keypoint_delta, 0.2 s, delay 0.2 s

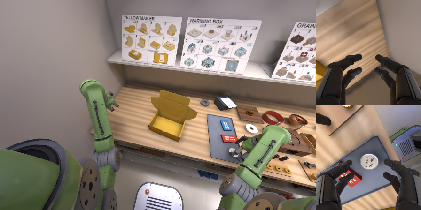R 498 683 231, -9 99 8, -71 0 -71, 74, tips 18 -45 146, 18 45 146, -18 45 146, -18 -45 146. L -299 501 462, -10 87 49, -68 -42 60, 30, tips 18 23 146, 18 -23 146, -18 -24 146, -18 23 147. Base. Head 10 48. Camera 741, 0 74 67, 100 0 0

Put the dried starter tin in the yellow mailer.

R501531499503500503496500497t500500500i500500500m500500500r500500500 L500500500t500500501i500500500m500499500r500500500 B500500500
